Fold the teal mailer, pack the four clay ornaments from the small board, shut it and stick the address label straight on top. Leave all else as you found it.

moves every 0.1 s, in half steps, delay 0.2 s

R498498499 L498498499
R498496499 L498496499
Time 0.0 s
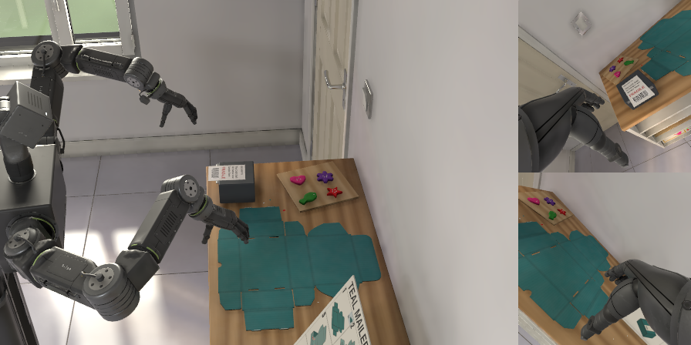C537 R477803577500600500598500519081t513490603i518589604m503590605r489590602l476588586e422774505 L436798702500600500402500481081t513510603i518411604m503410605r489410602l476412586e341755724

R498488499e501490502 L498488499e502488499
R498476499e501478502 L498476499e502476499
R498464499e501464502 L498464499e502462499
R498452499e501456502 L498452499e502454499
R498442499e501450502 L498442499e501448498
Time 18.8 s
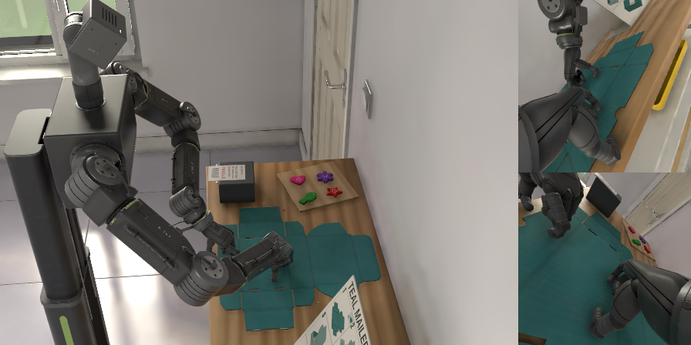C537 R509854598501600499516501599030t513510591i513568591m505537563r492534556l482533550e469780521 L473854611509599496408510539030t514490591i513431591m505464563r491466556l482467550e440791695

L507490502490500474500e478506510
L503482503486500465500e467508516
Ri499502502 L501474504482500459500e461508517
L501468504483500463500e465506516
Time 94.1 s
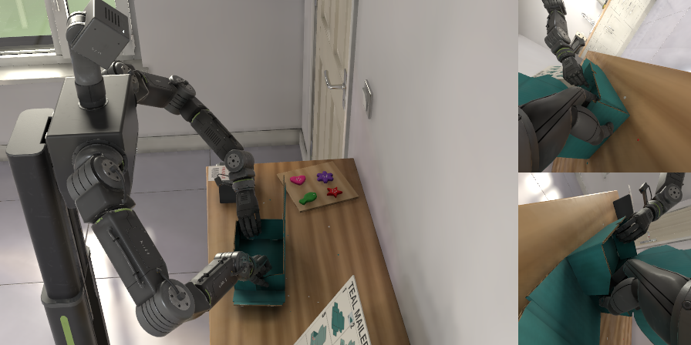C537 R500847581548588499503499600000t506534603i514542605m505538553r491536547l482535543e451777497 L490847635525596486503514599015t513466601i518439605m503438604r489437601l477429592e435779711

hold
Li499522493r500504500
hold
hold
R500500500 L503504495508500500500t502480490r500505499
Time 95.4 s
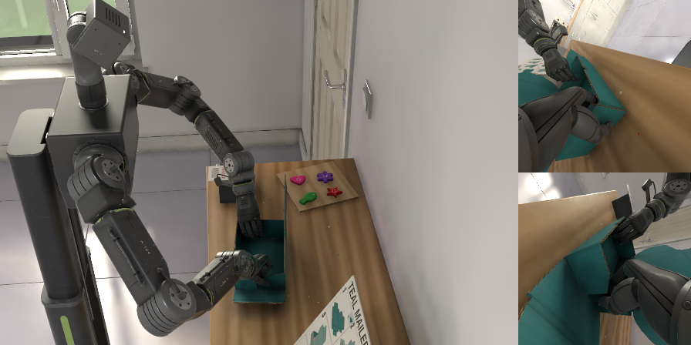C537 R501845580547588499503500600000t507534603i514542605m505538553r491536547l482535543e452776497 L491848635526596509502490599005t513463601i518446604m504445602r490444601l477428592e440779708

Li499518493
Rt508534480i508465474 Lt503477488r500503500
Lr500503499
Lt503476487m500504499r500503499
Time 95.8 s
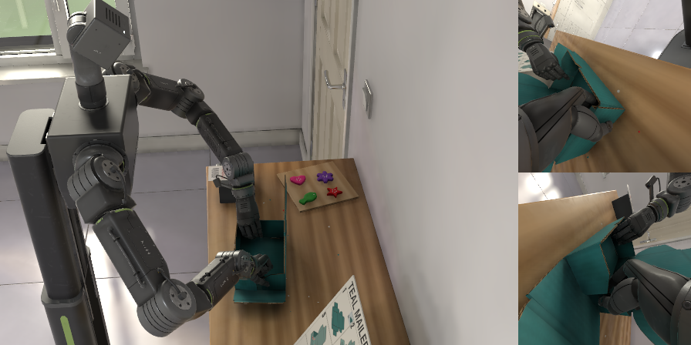C537 R501845580547588499503500600000t507534603i514542605m505538553r491536547l482535543e452776497 L491848635526595519502480598005t513463602i518446604m504446602r490447601l477428592e442779707

Rt506526487i506472483 Li499518493r500504499
Rt502510497i502490496
Rt501500500i500501500
Rt500499500i499502500
Rt500499499i499502499
Rt500498499i500502499
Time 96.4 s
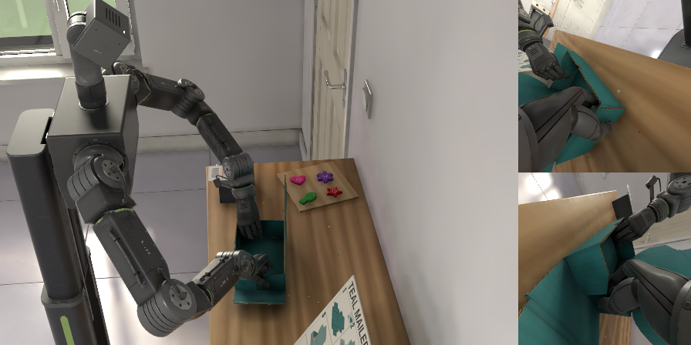C537 R501845581547588499503500600000t507532603i514544606m505538553r491536547l482535543e452776497 L491848634526595519502480598005t514464602i520447604m504447602r490448601l477428592e442779707

Rt501495500i499507500m500500501r500499501l500500501
Rt504491501i499510501m500500502l501498502 Li497519492r501505498
Rt505493501m500499506r500498505l500498504
Rt504497501m500499504r500499503l500499503
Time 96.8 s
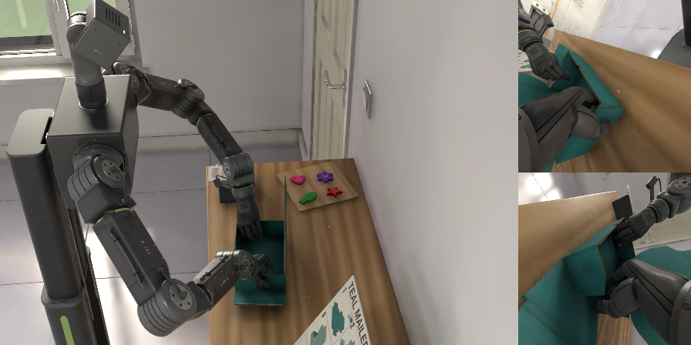C537 R501845581547588499503500600005t508527603i513550605m505538553r491535548l482534544e452776497 L491848634526595519502480598004t514463602i519447604m504446603r490448602l477428592e442779707

Rm500499506r500499503l500500502
Rt501501501m500500504r500500504l501500501
Rm500500504l501500501
Rt501501500r500500504l500500501
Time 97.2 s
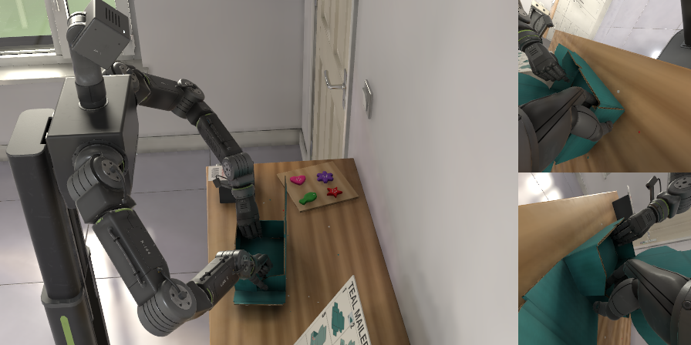C537 R501845581547588499503500600010t512523604i513555606m505536560r492534552l482533547e452776497 L491848634526595519503480598004t513463602i517447604m504446603r490448601l477428592e442779707

Rr500500502l500500501
Rl500500501
R496496501t500498500i499502500l500500501 Lt503477488r500505498
R488478501t500495500i499505500l500500501
R477458500l500500501
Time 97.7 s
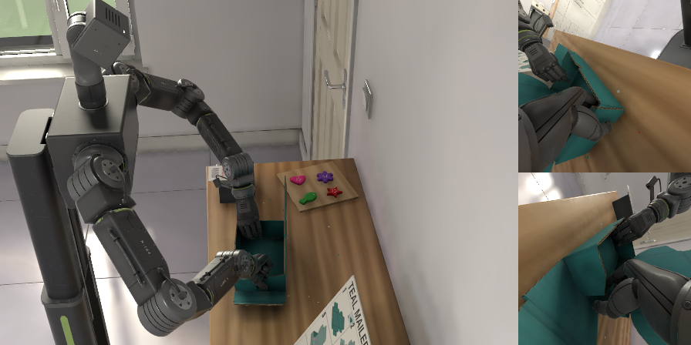C537 R501845581547588499503500600009t512524604i513555606m505536562r492534555l482533548e452776497 L491848634526595519503480598004t513463602i517447604m504446603r490448601l477428592e442779707

R469442501l501500501
R467442501
R475458501
hold
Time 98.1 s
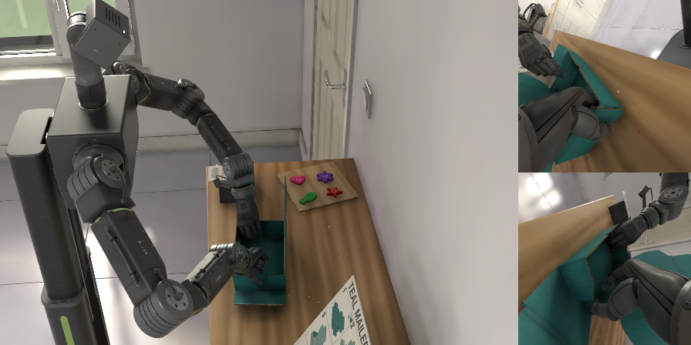C537 R496837581547588499503500600016t512520604i512560606m505536562r492534556l482533549e450773493 L491848634526595519503480598004t513464602i517447604m504447602r490448601l477428592e442779707

hold
hold
hold
R492492500499500513500
R484482501501502527500
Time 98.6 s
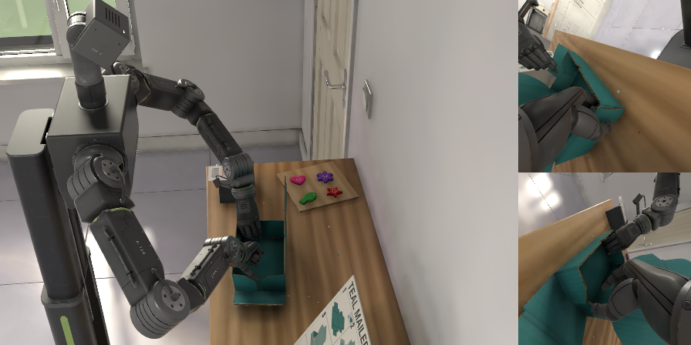C537 R495834581547588499503500600016t512520604i512560606m505536562r492534556l482533549e450772492 L491848634526595519503480598004t513464602i517447604m504447602r490448601l477428592e442779707

R477476500502502535500
R477476500502502537500
R477478500501502539500
R479482500502504537500 Lm500503500r500506497
